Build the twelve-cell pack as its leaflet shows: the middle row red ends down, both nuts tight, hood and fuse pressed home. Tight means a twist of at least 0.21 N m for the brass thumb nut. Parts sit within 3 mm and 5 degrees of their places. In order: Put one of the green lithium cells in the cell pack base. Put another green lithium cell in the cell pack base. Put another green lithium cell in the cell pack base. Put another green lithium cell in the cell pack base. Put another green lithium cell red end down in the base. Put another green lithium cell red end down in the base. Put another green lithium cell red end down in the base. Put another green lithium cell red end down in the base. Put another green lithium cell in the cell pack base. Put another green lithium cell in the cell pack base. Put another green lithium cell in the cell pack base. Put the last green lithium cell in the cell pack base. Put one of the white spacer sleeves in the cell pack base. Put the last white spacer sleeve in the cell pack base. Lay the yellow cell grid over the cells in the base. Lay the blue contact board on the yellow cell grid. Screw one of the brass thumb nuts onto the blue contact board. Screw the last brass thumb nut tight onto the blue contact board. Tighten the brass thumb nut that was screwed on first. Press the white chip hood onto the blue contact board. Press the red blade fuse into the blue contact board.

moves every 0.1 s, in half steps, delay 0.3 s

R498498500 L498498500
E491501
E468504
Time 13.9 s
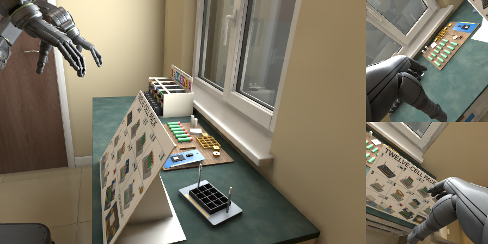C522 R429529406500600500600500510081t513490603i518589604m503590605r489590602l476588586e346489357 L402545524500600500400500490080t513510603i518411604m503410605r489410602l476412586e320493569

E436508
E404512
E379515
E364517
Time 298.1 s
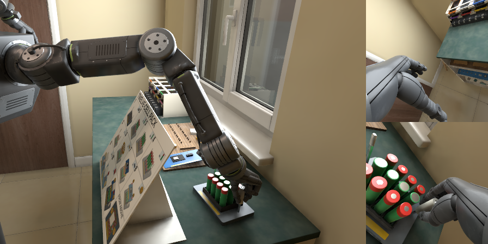C522 R548605391506600497585497553007t511529604i520550606m505546604r491536548l482535543e487516419 L333533542500600500472500404080t513510603i518411604m503410605r489410602l476412586e260480482

hold
hold
hold
R498496499t502504499i499496499
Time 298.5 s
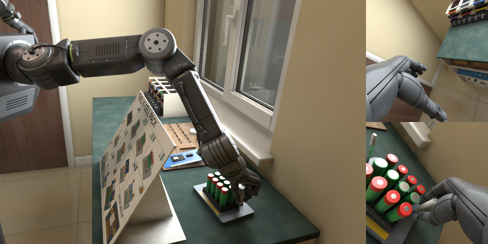C522 R548605391506600497585497553007t512528604i520550606m505546604r491536548l482535543e487516419 L333533541500600500472500404080t513510603i518411604m503410605r489410602l476412586e260480482

Rt500499500i500499500
R498494499i500501500m500501500
Rt500499500i500502500m500502500
R496496499t501498500i500502500m500503500
Rt501497500i500503500m500504500
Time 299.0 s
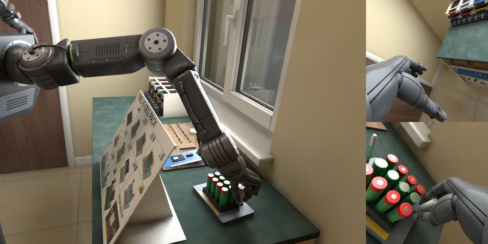C522 R548605391506600497585497553008t511528604i520550606m505546604r491536548l482535543e487515419 L333533541500600500472500404080t513510603i518411604m503410605r489410602l476412586e260480481

Rt501495500i500506500m500507501r500500501l500498502
Rt501497500i500504499r500497503l500499502
Rm501505501r500498505l500498505
Rr500499503l500500503
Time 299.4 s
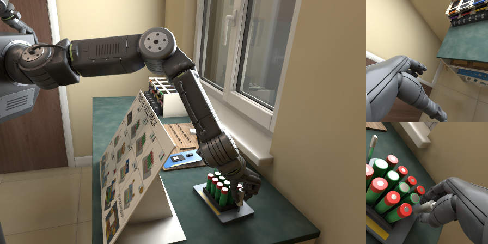C522 R548604391506600497585497553015t512525604i520553606m505550604r491536548l482535543e487515420 L333533542500600500472500404080t513510603i518411604m503410605r489410602l476412586e260480481

R498484499t500496500i500504500m500505501r500500502l500500502
R498454499r500500502l500500501
R496422505l500500501e489456532
R493400517500498500500m500502500r500500502l500500501
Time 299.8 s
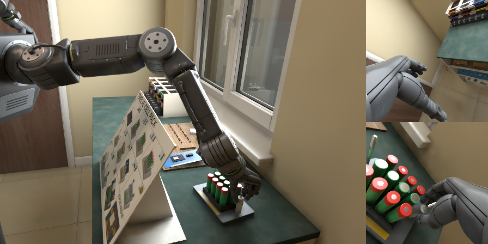C522 R548604391506600497585497553022t512522604i520557605m505556605r492534552l482533547e487515420 L333533542500600500472500404080t513510603i518411604m503410605r489410602l476412586e260480481

R490402543498496499500l501500501
R483428581498492499500r500500502
R478458612498488499500
R473482632498486499500l500500501
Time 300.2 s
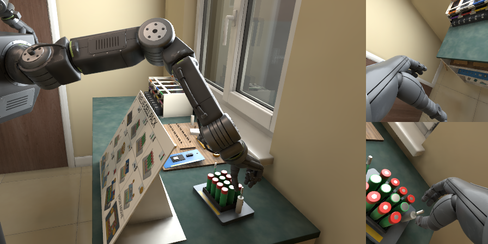C522 R547593393506600497585496553029t512519604i520560605m505560605r492533554l481533549e486510424 L333533541500600500472500404080t513510603i518411604m503410605r489410602l476412586e260480481

R471492639498486501500e462460581
R470498643498484501500e459464578
R469502645498484499500e458470575
R469504645498484499500e458478575
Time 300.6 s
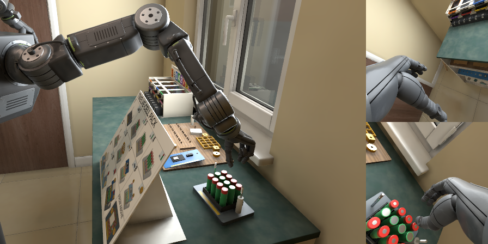C522 R545586410507600496581497558030t512518604i520560605m505561605r492533556l482533550e482501436 L333533542500600500472500404080t513510603i518411604m503410605r489410602l476412586e260480481

R471506646498484499500e456484575
R472506644496484499500e456490573
R472508644496484499500e455494570
R470508643498484499500e454498566
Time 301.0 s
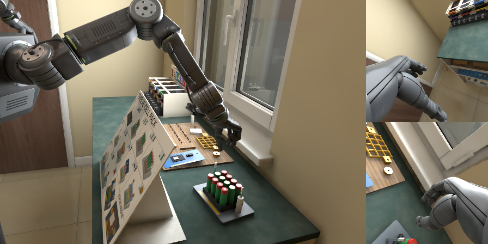C522 R540586434508600495576497564030t512518604i520560605m505561605r492533556l482533550e475496449 L333533542500600500472500404080t513510603i518411604m503410605r489410602l476412586e260480481

R470508643498484499500e455504564
R470508643498484499500e455508562
R472508644499484498500e456512558
R471508646499484498500e457516554
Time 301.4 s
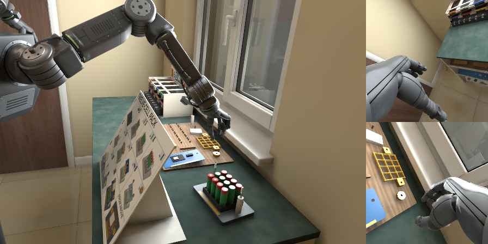C522 R536588457509599493570498571030t512518604i520560605m505561605r492533556l482533550e468495460 L333533542500600500472500404080t513510603i518411604m503410605r489410602l476412586e260480481

R471508646499484498500
R472506644499484498500e448538566
R472506644499484498500e441558577
R472508644499482498500e442562571
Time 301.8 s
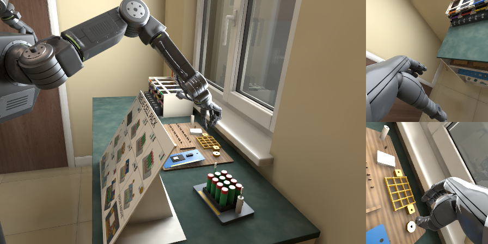C522 R532589480511599493564499577030t512518604i520560605m505561605r492533556l482533550e461496470 L333533542500600500472500404080t513510603i518411604m503410605r489410602l476412586e260480481

R469510645499482498500e453558555
R469510645499484498500e465554542
R470510643499484498500e474556534
R472510642499484498500e479564529
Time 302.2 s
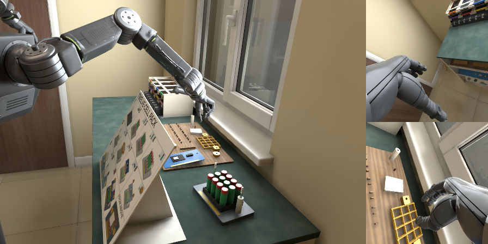C522 R528591503512599492557500582030t512518604i520560605m505561605r492533556l482533550e452503481 L333533542500600500472500404080t513510603i518411604m503410605r489410602l476412586e260481481

R474516636499486498500e485572523
R477524626501490498500
R479534610501492498500
R483542591
